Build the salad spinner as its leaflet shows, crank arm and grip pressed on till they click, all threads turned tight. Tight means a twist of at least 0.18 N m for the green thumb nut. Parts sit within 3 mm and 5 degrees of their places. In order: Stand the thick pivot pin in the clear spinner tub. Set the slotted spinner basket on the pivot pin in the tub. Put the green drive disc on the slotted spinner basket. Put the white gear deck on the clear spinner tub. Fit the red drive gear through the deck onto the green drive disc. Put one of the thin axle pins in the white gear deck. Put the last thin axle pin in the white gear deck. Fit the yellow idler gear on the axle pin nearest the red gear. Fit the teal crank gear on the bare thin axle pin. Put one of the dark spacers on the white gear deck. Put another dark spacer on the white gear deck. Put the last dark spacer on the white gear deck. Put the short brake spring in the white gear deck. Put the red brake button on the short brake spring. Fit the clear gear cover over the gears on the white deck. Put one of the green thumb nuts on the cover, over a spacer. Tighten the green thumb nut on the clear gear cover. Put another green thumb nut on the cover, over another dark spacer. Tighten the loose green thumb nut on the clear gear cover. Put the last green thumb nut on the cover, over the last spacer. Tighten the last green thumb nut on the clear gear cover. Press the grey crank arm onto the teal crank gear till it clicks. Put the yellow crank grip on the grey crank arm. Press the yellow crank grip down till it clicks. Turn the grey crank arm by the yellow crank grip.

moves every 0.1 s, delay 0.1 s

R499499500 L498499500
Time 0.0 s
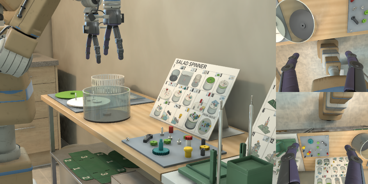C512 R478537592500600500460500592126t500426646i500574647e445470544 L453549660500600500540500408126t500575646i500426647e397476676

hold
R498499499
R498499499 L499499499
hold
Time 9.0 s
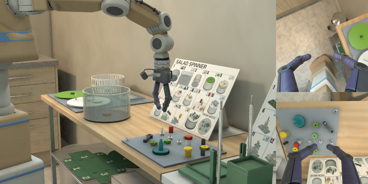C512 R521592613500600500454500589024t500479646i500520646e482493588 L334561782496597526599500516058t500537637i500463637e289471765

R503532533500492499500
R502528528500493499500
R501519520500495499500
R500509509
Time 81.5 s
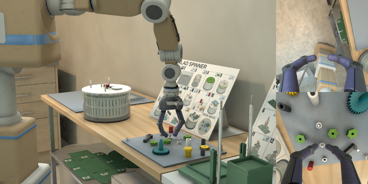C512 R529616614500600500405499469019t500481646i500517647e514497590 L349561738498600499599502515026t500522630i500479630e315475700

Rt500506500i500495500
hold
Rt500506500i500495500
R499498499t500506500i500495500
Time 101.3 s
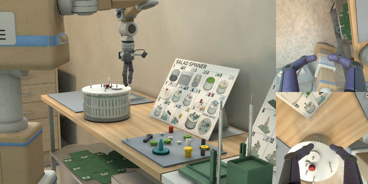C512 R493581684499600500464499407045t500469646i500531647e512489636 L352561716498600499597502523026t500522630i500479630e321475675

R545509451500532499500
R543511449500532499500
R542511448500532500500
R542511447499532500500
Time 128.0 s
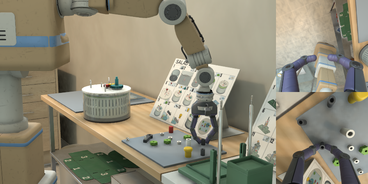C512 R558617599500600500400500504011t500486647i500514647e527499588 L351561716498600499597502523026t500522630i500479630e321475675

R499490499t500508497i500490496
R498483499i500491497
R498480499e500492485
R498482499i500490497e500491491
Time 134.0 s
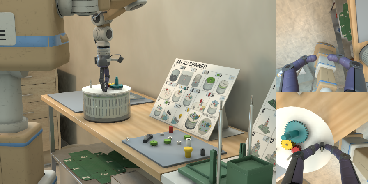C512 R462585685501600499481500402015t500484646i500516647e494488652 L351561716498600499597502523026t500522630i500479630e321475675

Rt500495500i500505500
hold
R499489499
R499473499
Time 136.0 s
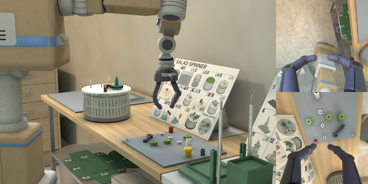C512 R530593620500600500402500481030t500477646i500523647e524498570 L352561716498600499597502523026t500522630i500479630e321475675

R534514439500525499500
R531513439500525499500
R529513437500525499500e487505474
R526513438500524499500e487508478
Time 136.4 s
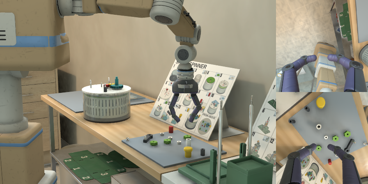C512 R544599594500600500402500517030t500477646i500523647e518498556 L352561716498600499597502523026t500522630i500479630e321475675

R522511446500521499500e491506486
R517508457500517500500e496506494
R511505473500511500500
R504501489
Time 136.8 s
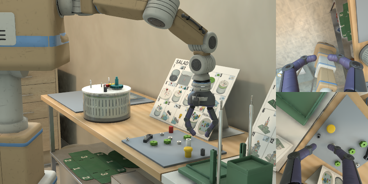C512 R553604574499600501410499544030t500477646i500523647e515501551 L352561716498600499597502523026t500522630i500479630e321476675

hold
hold
hold
hold
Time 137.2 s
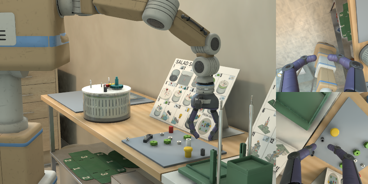C512 R554604572500600500411500546030t500477646i500523647e515501551 L351561716498600499597502523026t500522630i500479630e321475675

hold
R498499501
hold
hold
R499498499
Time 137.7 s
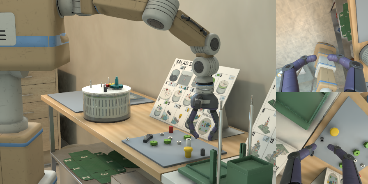C512 R554604573500600500411500546030t500477646i500523647e515501551 L351561716498600499597502523026t500522630i500479630e321475675

hold
R499500499
R499513499
R498527499
R499529499
R499522498e501520509
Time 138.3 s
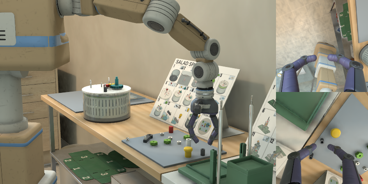C512 R553612573500600501411499546030t500477646i500523647e516506555 L351561716498600499597502523026t500522630i500479630e321475675

R499512499
hold
hold
Rt500505500i500495500
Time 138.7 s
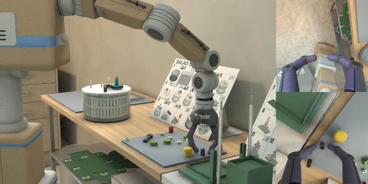C512 R554617572500600501411500546030t500477646i500523647e516510556 L351561716498600499597502523026t500522630i500479630e321475675

hold
Rt500505500i500495500
Rt500505500i500495500
Rt500505500i500495500
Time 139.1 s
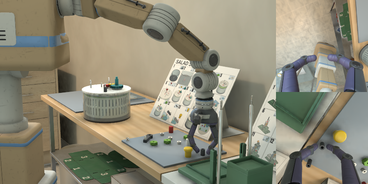C512 R554617572500600500411500546020t500482646i500519647e516510556 L352561716498600499597502523026t500522630i500479630e321475675

Rt500505500i500495500
Rt500505500i500495500
Rt500505500i500495500
Rt500503499i500495498
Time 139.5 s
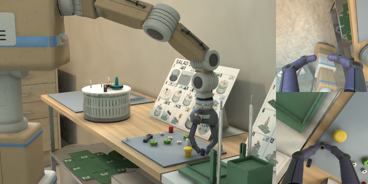C512 R554617572500600500411500546011t500487647i500515647e516510556 L351561716498600499597502523026t500522630i500479630e321475675

Rt500505497i500490496
R499497499t500506497i500489495
R499490499t500508497i500489496
R498483499
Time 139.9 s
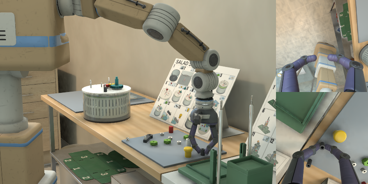C512 R554616572500600500411500546009t500487646i500513647e516509555 L352561716498600499597502523026t500522630i500479630e321475675

R498481499
R499482499i500489496
R499489499
hold
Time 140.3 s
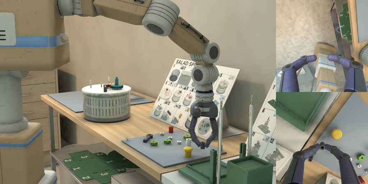C512 R554610572500600500411500546009t500488646i500514647e516504553 L351561716498600499597502523026t500522630i500479630e321475675

hold
R499498499
hold
R496494507499498500500
R491488521499493500500
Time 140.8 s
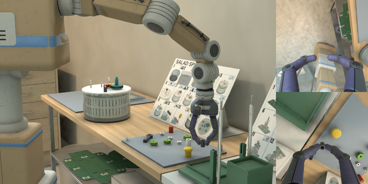C512 R553609573500600500411500545009t500488646i500514647e516504553 L352561716498600499597502523026t500522630i500479630e321476675

R485483537500488500500
R479479551500483500500e507494511
R475477559500480500500
R474479560500480500500
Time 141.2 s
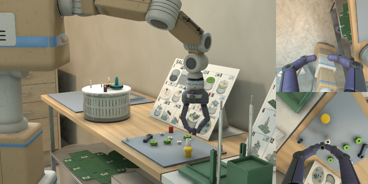C512 R546601593501600500403501524009t500488646i500514647e519501557 L351561716498600499597502523026t500522630i500479630e321476675

R471480559500480500500
R469480559500480500500
R466481557500480501500
R463482558499480501500
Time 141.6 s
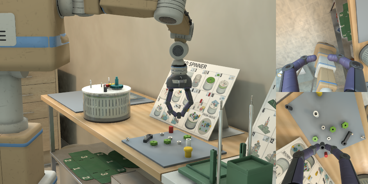C512 R533593619501600499400501494009t500488646i500514647e525497573 L352561716498600499597502523026t500522630i500479630e321476675

R463482555499480501500
R462481556500480501500
R461481554500480501500
R459482553500480500500
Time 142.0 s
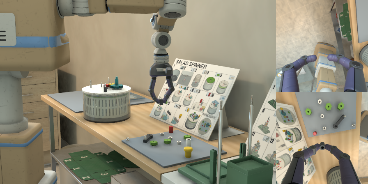C512 R518586642501600498406500466009t500488646i500514647e527493596 L352561716498600499597502523026t500522630i500479630e321475675

R457482552500480500500e487483564
R455482549500481501500e482482561
R453481547500481501500e476483559
R452482545500480500500
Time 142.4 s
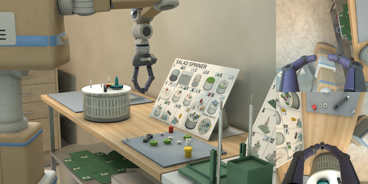C512 R499580664501600498419500441009t500488646i500514647e520487622 L351561716498600499597502523026t500522630i500479630e321475675

R451481545500480500500
R449482545500480501500
R449483543500480501500e454487547
R447485543500480501500e447487545
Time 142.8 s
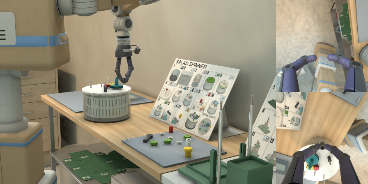C512 R479573683501600497440499420009t500488646i500514647e504481643 L352561716498600499597502523026t500522630i500479630e321475675

R446488541500480500500
R444492539500480501500
R443495536500480501500
R446498532500481500500
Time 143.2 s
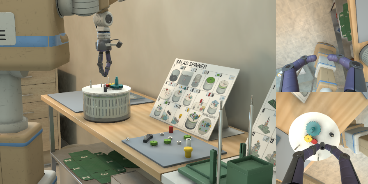C512 R456569700501600497466497406009t500488646i500514647e480479658 L351561716498600499597502523026t500522630i500479630e321475675

R457504525500485500500
R475512514501492500500
R490513505
R498507499
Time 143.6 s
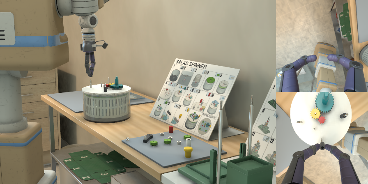C512 R444574708502600496480497402009t500488646i500514647e463484663 L351561716499600499597502523026t500522630i500479630e321475675

hold
hold
hold
hold
hold
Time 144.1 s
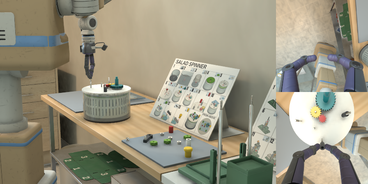C512 R444574708502600497479497402009t500488646i500514647e463484663 L351561716499600499597502523026t500522630i500479630e321475675

R502499497
R502499496
hold
hold
hold
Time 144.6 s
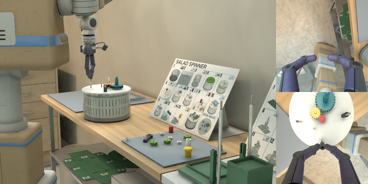C512 R444574708502600497479498402009t500488646i500514647e464484663 L351561716498600499597502523026t500522630i500479630e321475675

R500501497501500500500
R500505497502500501500
R500509498
R500511498
R500512498
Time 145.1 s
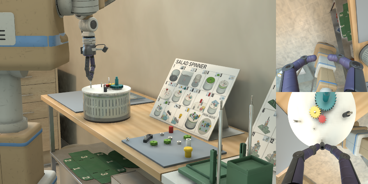C512 R444577708501600499479499402009t500488646i500514647e465486663 L351561716498600499597502523026t500522630i500479630e321475675

R500514498
R500514498
R500512497
R500507497
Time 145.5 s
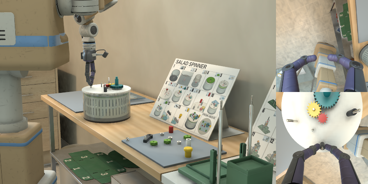C512 R444584708501600499479499402009t500488646i500514647e464490663 L351561716499600499597502523026t500522630i500479630e321475675

hold
hold
hold
Rt500504499i500494498
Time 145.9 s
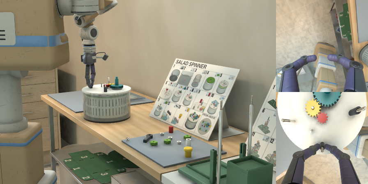C512 R444585708501600499479499402009t500488646i500514647e464491663 L351561716499600499597502523026t500522630i500479630e321475675

Rt500499500i500499500
Rt500498500i500502500
Rt500496500i500504500
Rt500491499i500509499
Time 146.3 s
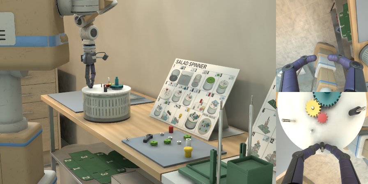C512 R444585708501600499479499402014t500485646i500515647e464491663 L351561716499600499597502523026t500522630i500479630e321475675

hold
Ri500505500
Rt500498500
R500489498
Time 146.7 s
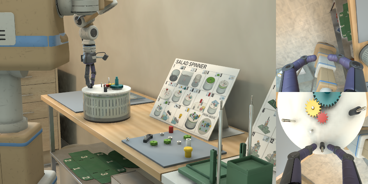C512 R444585708501600499479499402029t500477646i500523647e464491663 L351561716499600499597502523026t500522630i500479630e321475675

R500473498
R510466493500503500500t500499500
R527471483500508500500
R545479474500513500500
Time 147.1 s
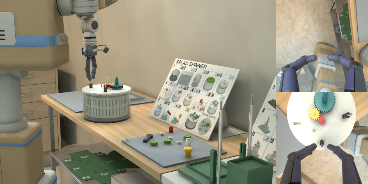C512 R449574705501600499474500403029t500476646i500523647e473483661 L351561716499600499597502523026t500522630i500479630e321475675

R557486468500517500500e556487477
R562492465499519500500e555493472
R563497461499520500500e555500466
R560503460500519500500e549504463
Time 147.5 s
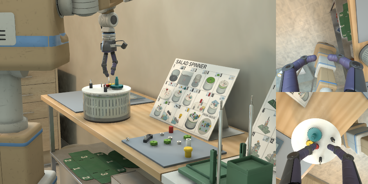C512 R474571691501600499450500413030t500476646i500523647e498480648 L352561716498600499597502523026t500522630i500479630e321475675

R558508458500519499500
R557512456500520499500
R555514457500520500500
R554515455499519500500
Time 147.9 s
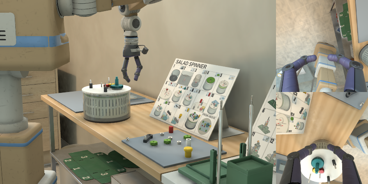C512 R498576674500600500428500431030t500476646i500523647e516484629 L352561716498600499597502523026t500522630i500479630e321475675

R553515453499519500500
R551515452500520499500
R549515450500520499500
R546515448500519499500
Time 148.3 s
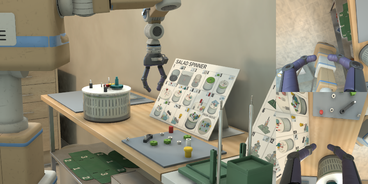C512 R520583654500600499411500454030t500476646i500523647e526490606 L352561716498600499597502523026t500522630i500479630e321475675

R546516446500519499500
R545515445500519499500
R544514446500519499500
R542515445500520499500
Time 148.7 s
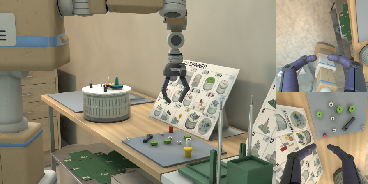C512 R540590632500600499402500481030t500476646i500523647e527495586 L352561716498600499597502523026t500522630i500479630e321475675

R541515443500520499500
R538515441500519499500
R536516439500519500500
R533516439500519500500
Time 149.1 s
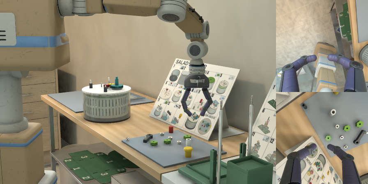C512 R557597607499600499400499509030t500476646i500523647e526497575 L352561716498600499597502523026t500522630i500479630e321475675

R533516439500520499500
R529513448501517499500
R522508461500512498500
R515504474500508498500
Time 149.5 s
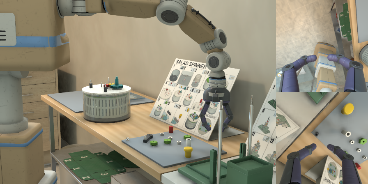C512 R569604586499600500406500533030t500476646i500523647e525498575 L352561716498600499597502523026t500522630i500479630e321476675

R506501487500504499500
hold
hold
R498498499
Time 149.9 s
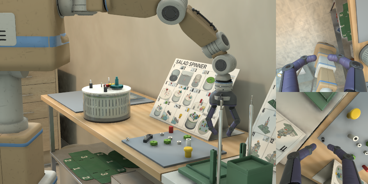C512 R571604582500600500407500536030t500476646i500523647e526498576 L351561716498600499597502523026t500522630i500479630e321476675

hold
hold
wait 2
R497497500
R496497501
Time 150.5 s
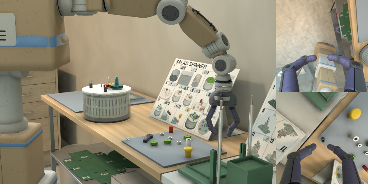C512 R571604582500600500407500536030t500476646i500523647e526497576 L352561716498600499597502523026t500522630i500479630e321475675

hold
R498497500
hold
R498497499
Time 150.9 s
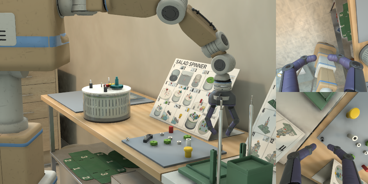C512 R571604583500600500407500536030t500476646i500523647e526497576 L352561716498600499597502523026t500522630i500479630e321475675

R499499499e501497507
R500507499e503498518
R500517499500500499500
R498522499
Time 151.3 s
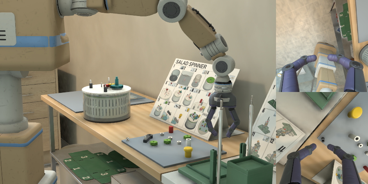C512 R571608583501600499407501536030t500476646i500523647e527497582 L351561716498600499597502523026t500522630i500479630e321475675

R496522499501500500500
R495520499501500501500
R495513498
hold
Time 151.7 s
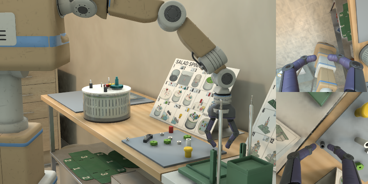C512 R570617582499600499407500536030t500476646i500523647e526507589 L352561716498600499597502523026t500522630i500479630e321475675

hold
Rt500504500i500495500
hold
Rt500504500i500494500
